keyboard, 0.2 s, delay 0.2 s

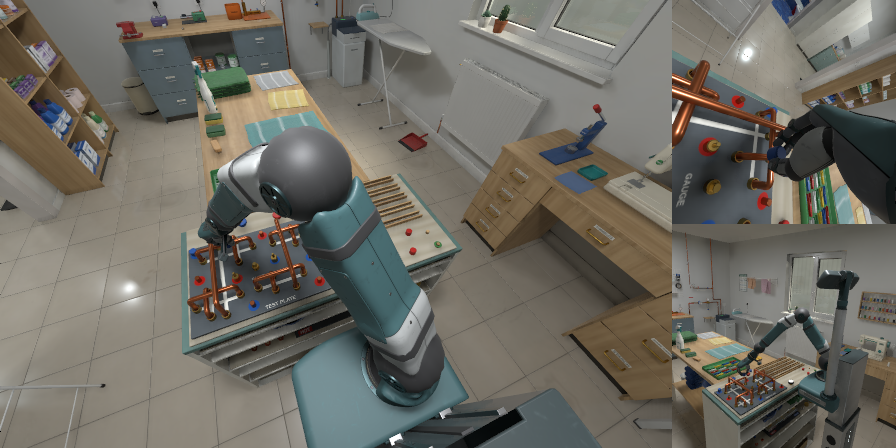R -330 629 434, 13 96 26, -97 6 25, 14, tips 15 31 124, 24 61 125, 6 60 125. Base. Head -21 51. Camera 792, 0 78 62, 100 0 0

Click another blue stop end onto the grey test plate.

> d25 f13 s46 q3 x14
